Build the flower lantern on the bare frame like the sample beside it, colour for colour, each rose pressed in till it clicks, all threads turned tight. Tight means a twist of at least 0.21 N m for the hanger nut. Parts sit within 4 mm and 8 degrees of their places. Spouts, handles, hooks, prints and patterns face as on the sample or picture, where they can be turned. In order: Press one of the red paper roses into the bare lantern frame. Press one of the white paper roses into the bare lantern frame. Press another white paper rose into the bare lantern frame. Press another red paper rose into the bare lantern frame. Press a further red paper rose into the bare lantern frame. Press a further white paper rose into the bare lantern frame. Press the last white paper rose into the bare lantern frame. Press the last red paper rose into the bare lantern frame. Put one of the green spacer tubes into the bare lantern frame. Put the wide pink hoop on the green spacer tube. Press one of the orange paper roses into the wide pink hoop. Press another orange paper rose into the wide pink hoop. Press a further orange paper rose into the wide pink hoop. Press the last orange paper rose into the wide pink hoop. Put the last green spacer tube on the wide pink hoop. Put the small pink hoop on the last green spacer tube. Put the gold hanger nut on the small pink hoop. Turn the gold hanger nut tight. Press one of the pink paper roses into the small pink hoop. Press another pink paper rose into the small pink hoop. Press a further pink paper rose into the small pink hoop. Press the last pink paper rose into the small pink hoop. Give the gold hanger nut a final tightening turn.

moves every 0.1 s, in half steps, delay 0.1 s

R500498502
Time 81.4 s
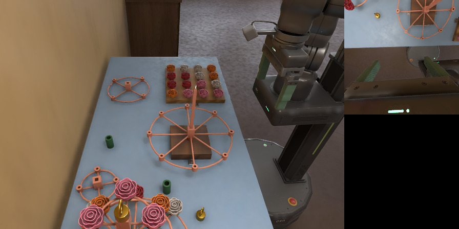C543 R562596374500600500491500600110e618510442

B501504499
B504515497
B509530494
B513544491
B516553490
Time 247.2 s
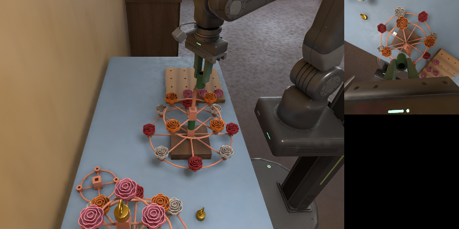C543 R522604402500600500438500579024e605508417

R495518512
hold
hold
hold
hold
hold
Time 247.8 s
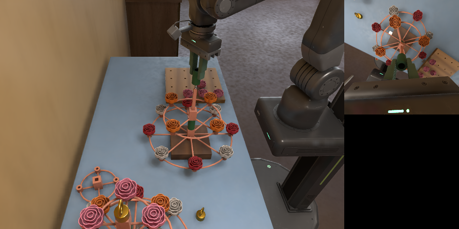C543 R520606406500600500438500579024e603509417

R500502500
hold
R502500500
hold
hold
R500508500
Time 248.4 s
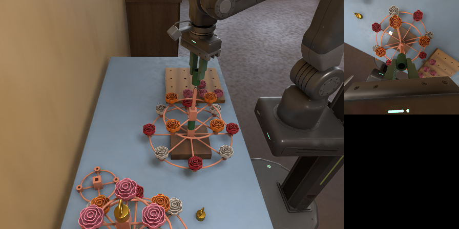C543 R520606406500600500438500579024e603509417

R500516500
R500522502
R500520502
R500520502
R502518500
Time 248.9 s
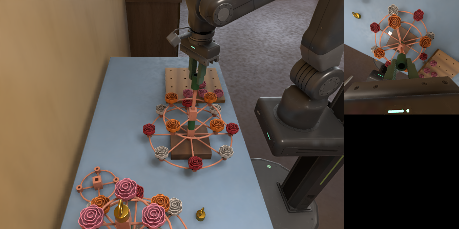C543 R519611406500600500438500579024e601509416

R502510500
hold
hold
R502524501
R502550501
R500568500
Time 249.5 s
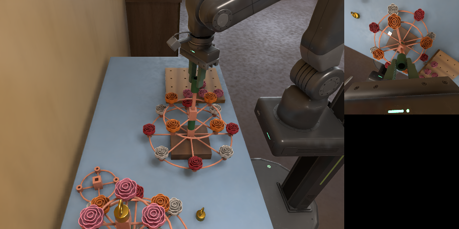C543 R520615406500600500438500579024e599510415

R500572500
R502564500
R502546500
R500524500
R500510502500500500522
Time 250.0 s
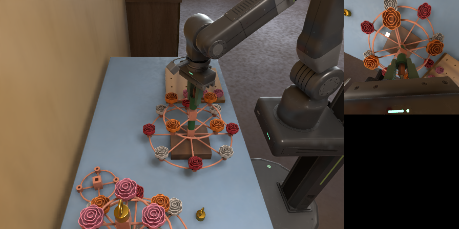C543 R520631406500600500438500579024e589512412

R502504501
hold
hold
hold
hold
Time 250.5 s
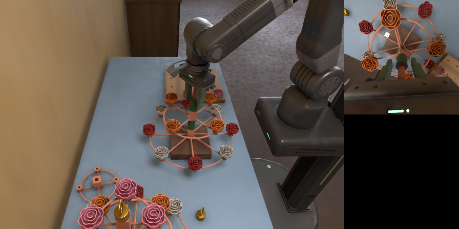C543 R520633406500600500438500579046e588513412

R500498500
hold
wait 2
R502470501
R498444499
R469458481498506500500
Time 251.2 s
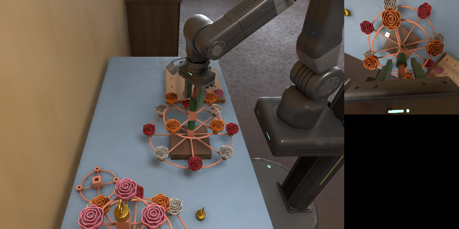C543 R519629406500600500438500579046e590512412

R435490462500510500500
R414520450500512500500
R409536447500512500500
R411544447500514500500
R411544447500514502500
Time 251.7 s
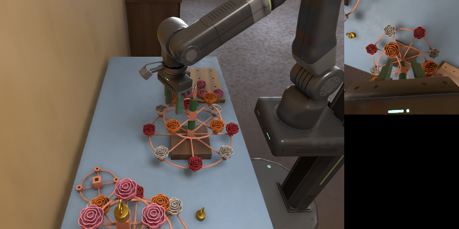C543 R501631395501600500446500584046e578517407

R412544449499512502500
R414546448499512502500
R412546449499514502500
R411544447500514502500
R412546449500514500500
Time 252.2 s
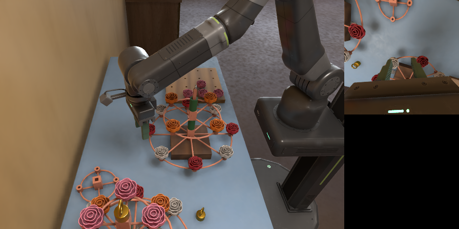C543 R477643381500600500457500590046e556533396

R414546448498512500500
R414548448499512502500
R414548450499512502500
R417554452499512502500
R426556456499512502500
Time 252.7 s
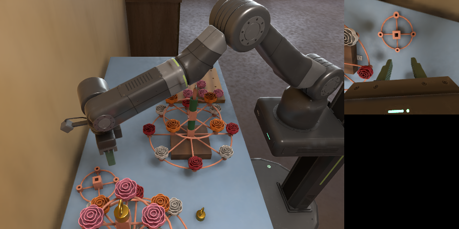C543 R453656367500600500468500595046e537557386

R448552469500510502500
R467542483500508502500
R486522493
hold
hold
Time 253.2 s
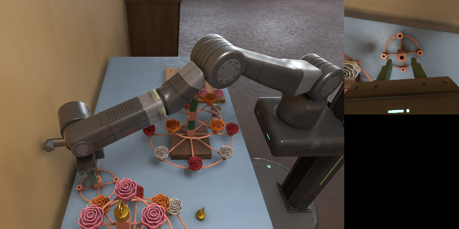C543 R443667360500600500475500597046e528578381

hold
hold
hold
R501498504
hold
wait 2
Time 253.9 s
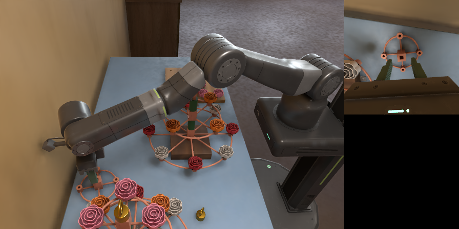C543 R442667360500600500474500597046e528578381

R505512503
R505530503498500499500
R505544503
R502546501500500500500
R502536501
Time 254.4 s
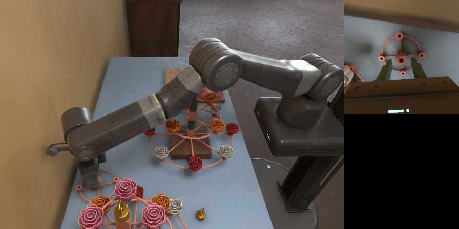C543 R443674361501600499474501597046e527580381

R502526501
R500512502
R500504502
hold
R502498501500500500476
hold
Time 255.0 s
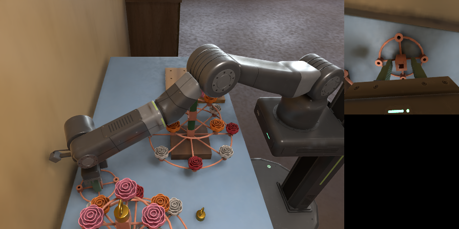C543 R443680361500600500474500597046e526584380

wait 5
R502498501500500500496
hold
hold
R502470501
R503438503
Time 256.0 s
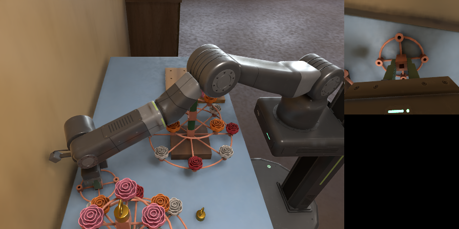C543 R443679360500600500474500597025e526584380

R503408503500502500500
R507394504500506500500
R514386509500506500500
R525388517500506500500
R539394524500506500500
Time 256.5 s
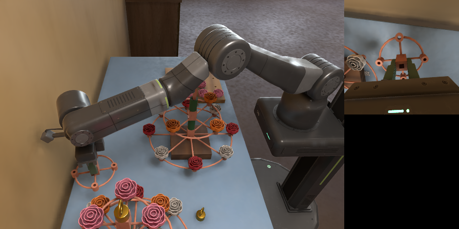C543 R444656361500600500477500597025e531570382

R548400530500506500500
R562410537500506500500
R572420543500506498500
R579432547500506498500
R584442550500506500500
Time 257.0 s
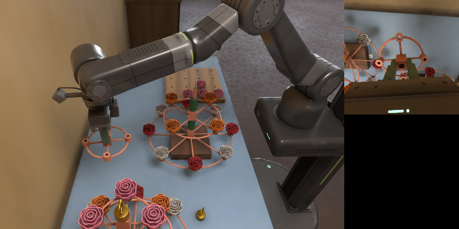C543 R458632369500600500483500599025e545546390

R589450553500506500500
R593452554500506498500
R593456554501506498500
R591456555502506500500
R591456555500506500500
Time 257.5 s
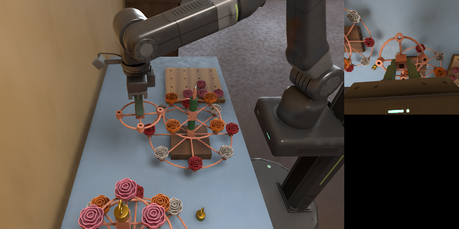C543 R481618383500600500488500599025e566525400

R593456556500506498500
R593458556500506498500
R593460554500506500500
R593466554502506500500
R588474551
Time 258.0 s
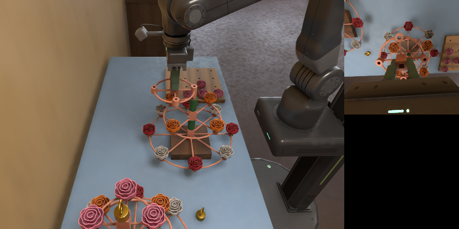C543 R505607398500600499494501600025e590512411

R565498538500502498500
R536516522500502498500
R514518509
hold
hold
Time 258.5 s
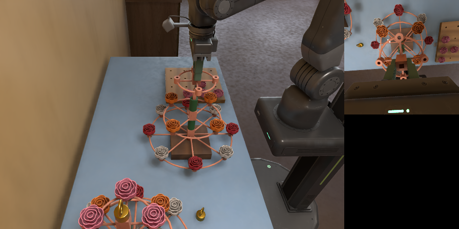C543 R520607407501600500496500600025e603509417

hold
hold
hold
R500500498
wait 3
R502508501500502502500
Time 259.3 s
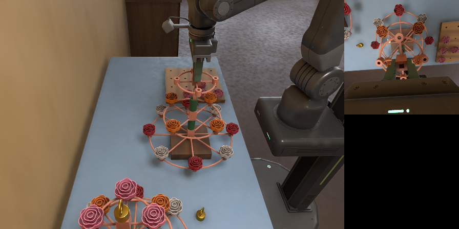C543 R520607406501600500496500600025e602509416

R502516501
R502520501
R502522500
R502520500
R502516500
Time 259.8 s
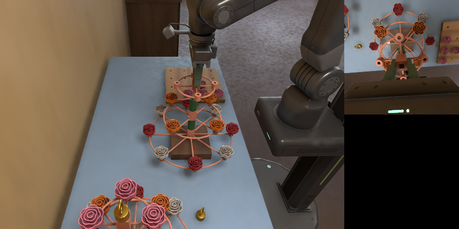C543 R520612406500600500497500600025e601509416

R502508501
R502502501
hold
hold
R502518500
R502534500
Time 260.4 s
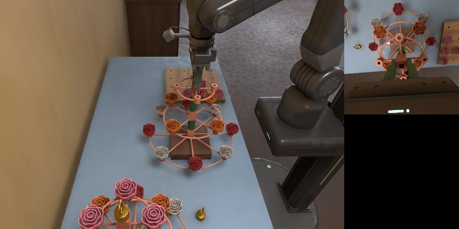C543 R520614406500600500497500600025e600509416

R502538501
R502530501
R502518501
R502508500500500500522
R502504500
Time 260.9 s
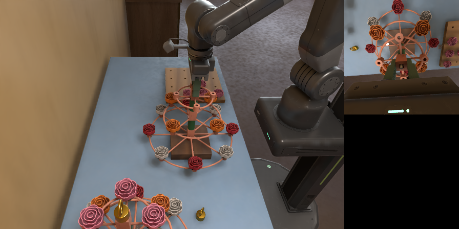C543 R520622406500600500497500600025e596510414

hold
hold
hold
hold
R500472502
R502442500
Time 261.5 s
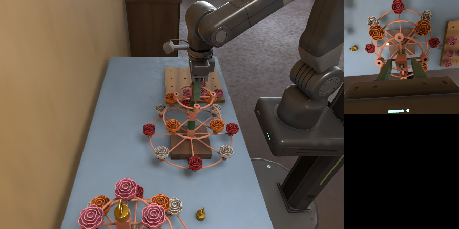C543 R520622406500600500497500600047e595511414

R510426491500498500500
R520432481500494500500
R540478460500488500500
R556528440500484500500
R555558429500482500500
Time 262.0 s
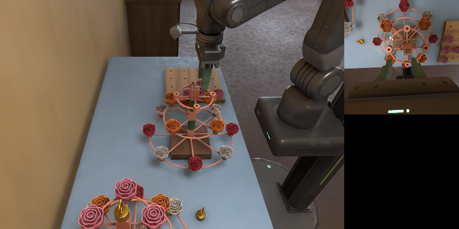C543 R526610400499600500491500600047e606508416

R546564425500480500500
R531568423500480500500
R516570418498480500500
R501572418498480499500
R495570417500480498500
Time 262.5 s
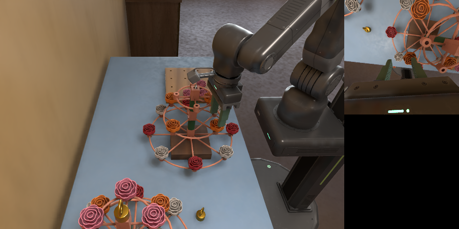C543 R535628379499600500473500596047e602510409

R487570419500482500500
R483568418498482500500
R479568419498480500500
R477570421498480500500
R478570423498480500500
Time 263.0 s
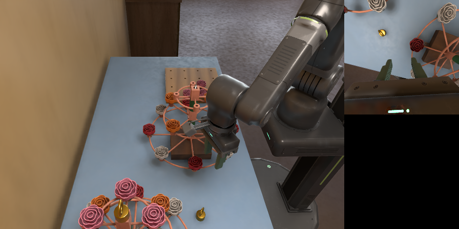C543 R530647357500600501456499590047e586518389

R478570423498480500500
R479572427498482500500
R483574436498484500500
R487562456499486502500
R494546475499490502500
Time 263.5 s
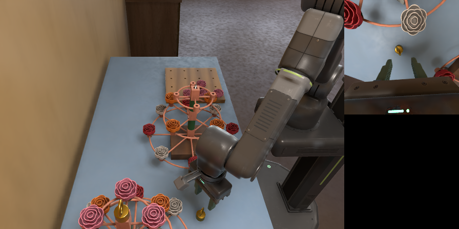C543 R525667337500600500442500581047e574534369

R498524490498494500500
hold
hold
hold
hold
hold
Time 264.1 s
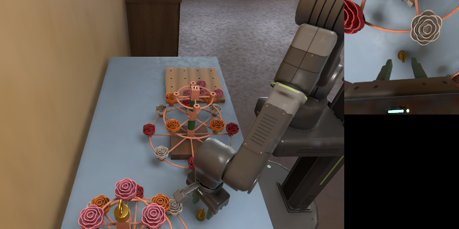C543 R524672335500600499439500579047e571538365

hold
R503496503
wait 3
R500516502
R499532502502500500500
R499544502
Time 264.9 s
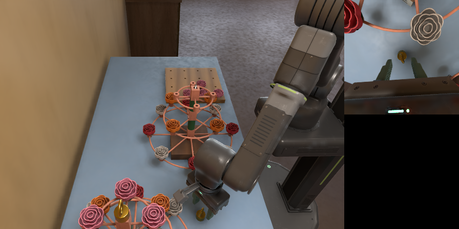C543 R524674335500600500439500579047e571539365

R500546502
R503540503
R502528501
R500514502
hold
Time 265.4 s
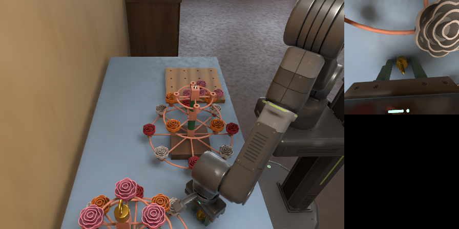C543 R524684335500600500439500579047e566546360

hold
R502496501500500500475
hold
R502498501
hold
hold
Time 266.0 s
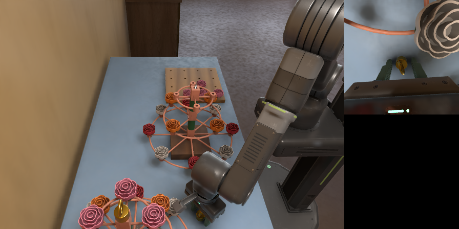C543 R524684336500600501439500579047e566546359

hold
hold
hold
R500474502500500500494
R499446506498498500500
R493422522498490500500
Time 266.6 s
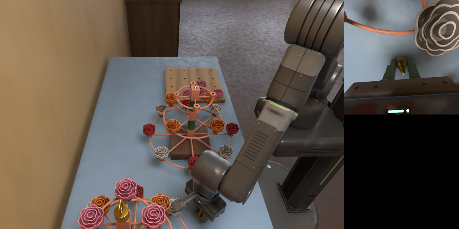C543 R524681336500600500439500579027e567545360

R485414543500484500500
R477414559500482500500
R473420568500482500500
R471422570502480500500
R472424572502480500500
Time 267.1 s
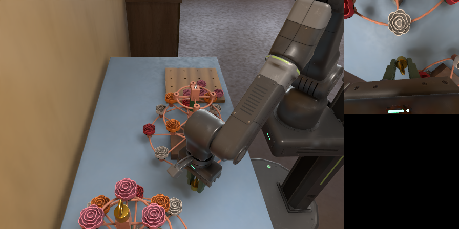C543 R518659349500600499428500569027e572531375

R472426574500480500500
R473428576500480500500
R473428576500480500500
R475428576502482500500
R482426578502482500500
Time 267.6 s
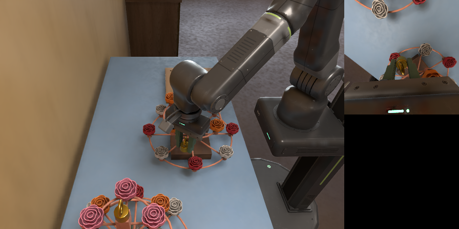C543 R510640369500600499416501554027e576522392

R488426579500480500500
R498426579500480500500
R508426578500482502500
R522428577500482502500
R536432576502480500500
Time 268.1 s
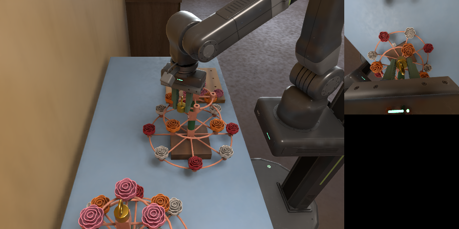C543 R509620389500600499408500539027e585515406

R546440573502480500500
R547454569500482500500
R536486549500488500500
R521514526502492500500
R508518508
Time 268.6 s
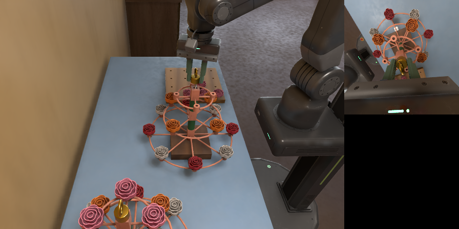C543 R519610406500600500403500524027e601509416

hold
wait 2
R500498502
R500500502
R500508500
R502516500498502500500
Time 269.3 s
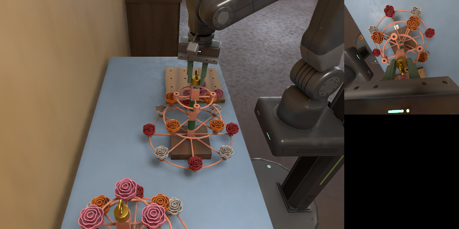C543 R520612407500600500403500523027e600509416

R502518500
R502516501
hold
R500504500
hold
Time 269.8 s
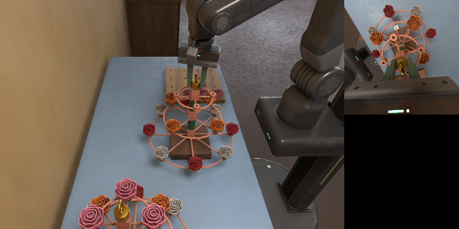C543 R520615406500600500403500524027e599510415

hold
R500502500500544500500
R500502500500588500500
R498500500500606500500
R498500500500606500500
R498500500500608500500
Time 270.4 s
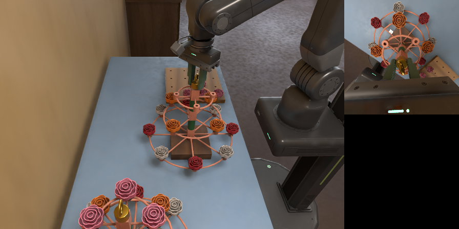C543 R520615406500600500434500575027e599510415

R498500500500608500500
R499500502500608500500
R499500502500608500500
R499500502500608500500
R499500502500608500500
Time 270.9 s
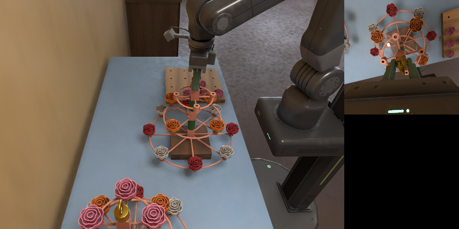C543 R520615406500600500525500597027e599510415

R499500502500608500500
R499500502500608502500
R499500504500608502500
R499500504500608500500
R499500504500608500500
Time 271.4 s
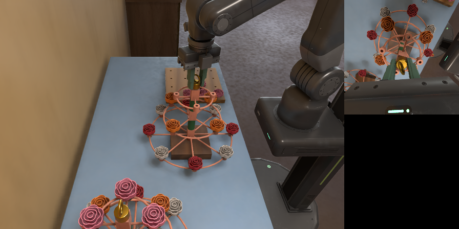C543 R520615406500600500595500532027e599510415

R501500504500608500500
R501500504500608500500
R501500504500608500500
R501500504502610500500
R501500504502602500500
